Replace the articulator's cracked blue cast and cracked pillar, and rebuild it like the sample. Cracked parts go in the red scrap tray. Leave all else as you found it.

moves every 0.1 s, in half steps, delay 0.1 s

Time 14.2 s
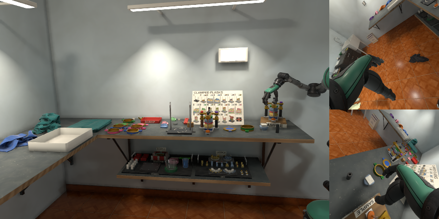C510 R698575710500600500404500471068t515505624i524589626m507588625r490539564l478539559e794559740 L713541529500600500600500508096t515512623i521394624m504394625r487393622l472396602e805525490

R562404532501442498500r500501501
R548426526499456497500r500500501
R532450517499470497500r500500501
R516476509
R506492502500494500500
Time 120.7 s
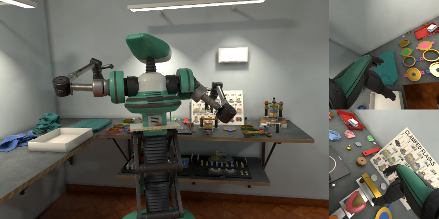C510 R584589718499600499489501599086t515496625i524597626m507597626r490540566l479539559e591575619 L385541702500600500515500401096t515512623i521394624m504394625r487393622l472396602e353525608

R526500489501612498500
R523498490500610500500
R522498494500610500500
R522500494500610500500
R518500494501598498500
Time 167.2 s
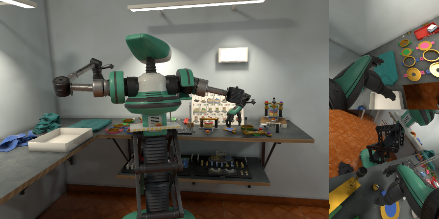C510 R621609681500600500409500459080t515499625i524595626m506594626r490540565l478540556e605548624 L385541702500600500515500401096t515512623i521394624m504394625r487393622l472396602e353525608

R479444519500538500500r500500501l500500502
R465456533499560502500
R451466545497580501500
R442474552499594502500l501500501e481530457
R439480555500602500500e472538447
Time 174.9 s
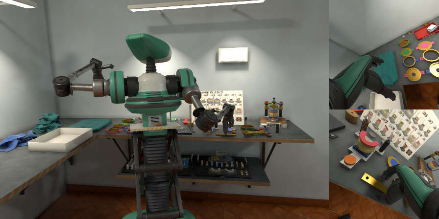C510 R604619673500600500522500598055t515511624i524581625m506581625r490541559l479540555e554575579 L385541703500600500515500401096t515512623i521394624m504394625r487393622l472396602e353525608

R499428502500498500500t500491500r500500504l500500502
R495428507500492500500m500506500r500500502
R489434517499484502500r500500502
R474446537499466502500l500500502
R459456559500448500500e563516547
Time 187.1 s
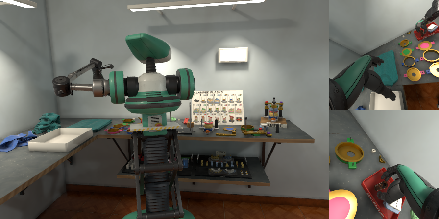C510 R459610789500600500476500597045t515516624i524576625m507576625r490542559l478541554e520537705 L385541703500600500515500401096t515512623i521394624m504394625r487393622l472396602e353525608

R559448472500512500500t500484500i500516500m500516500r500500504l500500503e588446508
R588458458500518500500t500491500i500510500m500510500r500500504l500500502e612448501
R611470446500524500500e624448488
R626480441500526500500l501499502e619450480
R626484440498526499500r500500501e612460470
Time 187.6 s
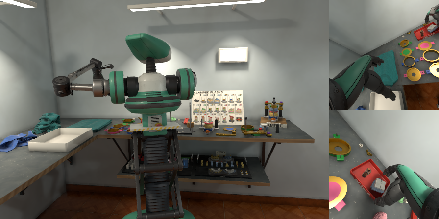C510 R479600780500600501489499599080t515499624i524594626m507594625r490540565l478540558e542523706 L385541703500600500515500401096t515512623i521394624m504394625r487393622l472396602e353525608

R626486440498526499500e612470459
R626486440498526499500e606476453
R628488440498526499500e608492443
R628486440498526499500e610510433
R628486440498526499500
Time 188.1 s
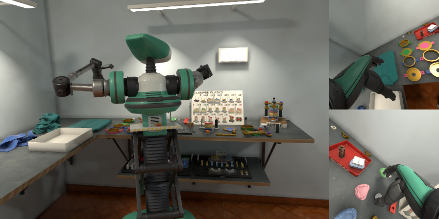C510 R510596765499600501512499599080t515499624i524594626m507594625r490540566l479539559e570516696 L385541703500600500515500401096t515512623i521394624m504394625r487393622l472396602e353525608

R628486440498526499500
R628486440498526499500e587532408
R629488438499526497500
R631490439499528497500
R630492441498528499500
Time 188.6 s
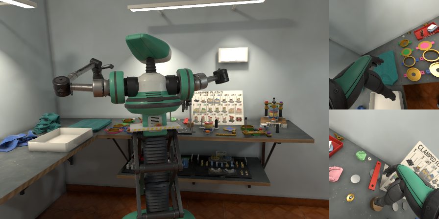C510 R542593751500600501534499594080t515499624i524594626m507594625r490540566l479539559e595522674 L385541702500600500515500401096t515512623i521394624m504394625r487393622l472396602e353525608

R630498441498526499500
R631502439498526499500
R629504438498526499500
R628504440498526499500
R626504440499526497500e499546396
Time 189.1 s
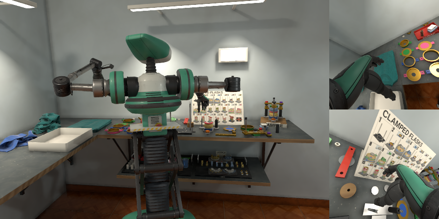C510 R575593736499600501554500584080t515499624i524594626m507594625r490540566l479539559e607534645 L385541702500600500515500401096t515512623i521394624m504394625r487393622l472396602e353525608

R626504440499528497500
R626504441500526500500
R626506440498526499500
R626504441498526499500e484522435
R626506441498526499500e483518446
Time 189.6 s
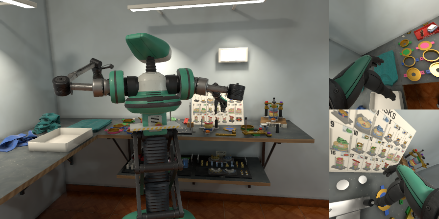C510 R607594721500600500572500569080t515499624i524594626m507594625r490540566l479539559e606543621 L385541702500600500515500401096t515512623i521394624m504394625r487393622l472396602e353524607

R626510441500526500500e483518456
R626510441501526498500e486510462
R624512441501526498500e488508471
R625514439501526498500e492508484
R624514441501526498500e496506494
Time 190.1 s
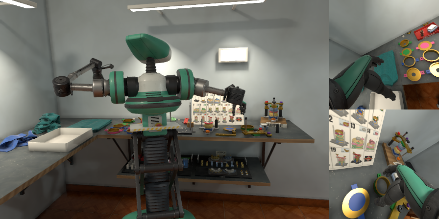C510 R639596706499600500586500551080t515499624i524594626m507594625r490540566l479539559e602547610 L385541702500600500515500401096t515512623i521394624m504394625r487393622l472396602e353525608

R626514441500528500500e501500503
R626512441500528500500e504498510
R625512443501526498500e509498521
R623514442499526497500e510496528
R622516444499526497500e514494540
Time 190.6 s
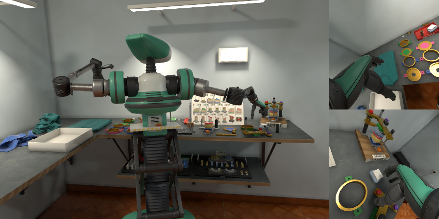C510 R671600692499600500595501530080t515499624i524594626m507594625r490540566l479539559e602547611 L385541702500600500515500401096t515512623i521394624m504394625r487393622l472396602e353525608

R615518448501524498500
R601520455501520498500
R576518467501516498500
R550514479499510497500
R523508492
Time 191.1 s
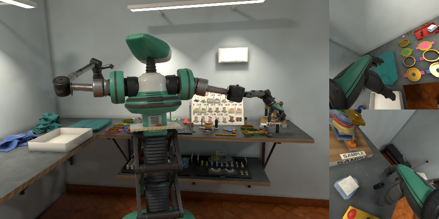C510 R696605680499600500599501512080t515499624i524594625m507594625r490540566l479539559e605545623 L385541702500600500515500401096t515512623i521394624m504394625r487393622l472396602e353525608

R506502500501502498500
hold
hold
R500500500
R501508498t500506500i500495500m500494500
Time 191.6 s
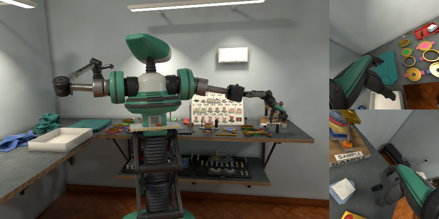C510 R698605680500600500599500511080t515499624i524594625m507594625r490540566l479539559e606545625 L385541702500600500515500401096t515512623i521394624m504394625r487393622l472396602e353525608

R500520496t500512500i500489500m500489500
R499536493498500499500t500513500i500489500m500488500
R499548493t500512500i500489500m500488500
R498546495t500511500i500488500m500488500
R499534497t500510500i500488500m500488500
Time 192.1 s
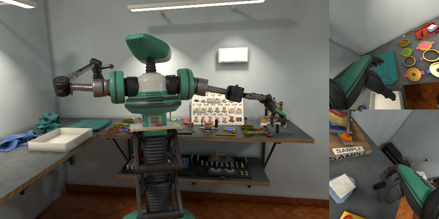C510 R698613678500600499599500511052t515513624i524581626m507580625r490540566l479539559e606546626 L385541702500600500515500401096t515512623i521394624m504394625r487393622l472396602e353525608

R500518500t500509500i500488500m500488500
Rt500509500i500487500m500488500
Rt500510500i500492500m500494500
R500500500t500510500i500494500m500494500
Rt500502499i500497499m500497499
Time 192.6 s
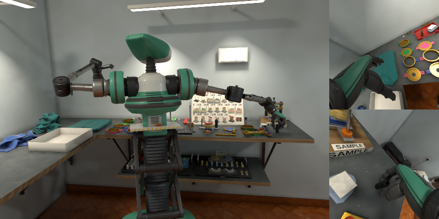C510 R697617678501600500599500511021t515528624i524563626m507564626r490540566l479539559e606547627 L385541702500600500515500401096t515512623i521394624m504394625r487393622l472396602e353525608

Rt501505498i499494498m499493498r500500498l500500498
Rt501507497i499493498r500500497
Rt501506498i500496499m500497499l501500497
Rt501507498m500498499r500500497
Rt500508498i499496499r500500497l501500498
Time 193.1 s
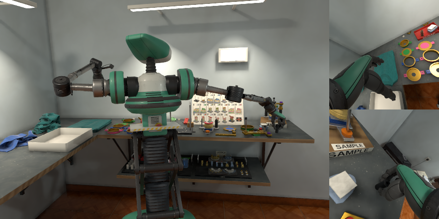C510 R698617678501600500599500511015t515530623i524560625m506559625r491540563l479539557e606547627 L385541702500600500515500401096t515512623i521394624m504394625r487393622l472396602e353525608

Rm500497499l500500498
R500498500t501508498i499495499m500496499r499500497l500500498
R500490500t501508498l500500498
R497478501500498500500t501509498i499494498r500500497l500501498
R490462503500492500500t501510498i499494498m500495498l500501498
